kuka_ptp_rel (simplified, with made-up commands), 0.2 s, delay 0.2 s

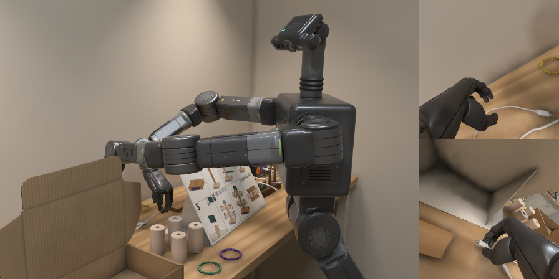R joints 91 35 -121 73 -44 73 64, 445 -208 43, 4 -2 -100, -72 69 -4, 6, tips 15 35 125, 24 56 126, 6 54 126, -10 42 56, -22 42 51. L joints 84 -2 -98 48 -101 48 -153, 611 -90 93, -10 -2 -100, -87 48 8, 31, tips 15 -24 124, 23 -70 125, 6 -70 125, -10 -40 66, -22 -39 59. Torso joints 368. Base. Camera 247 1185 604, 3 -98 -22, -100 -3 1

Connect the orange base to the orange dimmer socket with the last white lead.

R: PTP_REL {A1 0.02, A2 0.03, A3 0.00, A4 0.06, A5 -0.01, A6 -0.02, A7 0.02}
R: GRIP(0.0)
L: PTP_REL {A1 -1.05, A2 1.39, A3 -1.26, A4 7.16, A5 -2.33, A6 -3.00, A7 -1.14}
L: GRIP(25.0)
L: SET_thumb({thumb_x 0.5, thumb_y -2.9, thumb_z -0.5})
L: SET_index({index_x -0.6, index_y 1.9, index_z 0.0})
L: SET_middle({middle_x 0.0, middle_y 1.0, middle_z 0.0})
